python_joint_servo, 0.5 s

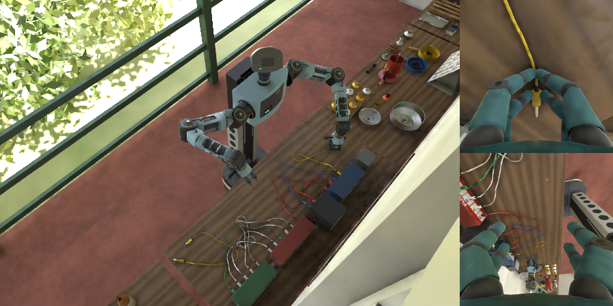R joints 63 118 -51 122 123 -90 -160, 296 -409 1137, 5 26 -96, -98 18 0, 89, tips 19 -52 131, 19 52 131, -19 52 131, -19 -52 131. L joints 65 50 -94 91 76 -67 0, 458 240 816, -3 -3 -100, -72 69 0, 0, tips 18 5 132, 19 -8 132, -19 -12 131, -19 12 131. Torso joints 757. Base. Camera 822 -987 2594, -39 36 -85, 72 69 -5
right.servo_j([1.095, 2.058, -0.884, 2.131, 2.147, -1.574, -2.785])
right.gripper.move(0.089)
right.move_thumb(0.019, -0.052, 0.131)
right.move_index(0.019, 0.052, 0.131)
right.move_middle(-0.019, 0.052, 0.131)
right.move_ring(-0.019, -0.052, 0.131)
left.servo_j([1.141, 0.869, -1.649, 1.588, 1.318, -1.174, 0.007])
left.gripper.move(0.000)
left.move_thumb(0.018, 0.005, 0.132)
left.move_index(0.019, -0.008, 0.132)
left.move_middle(-0.019, -0.012, 0.131)
left.move_ring(-0.019, 0.012, 0.131)
torso.move(0.757)
base.move(0.000, 0.000, 0.000)

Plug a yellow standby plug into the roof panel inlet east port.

right.servo_j([1.095, 2.059, -0.884, 2.131, 2.148, -1.574, -2.786])
right.move_index(0.019, 0.053, 0.131)
left.servo_j([1.202, 0.913, -1.635, 1.637, 1.360, -1.237, -0.050])
left.move_thumb(0.018, -0.019, 0.118)
left.move_index(0.019, 0.026, 0.109)
left.move_middle(-0.019, 0.018, 0.112)
left.move_ring(-0.019, -0.018, 0.113)
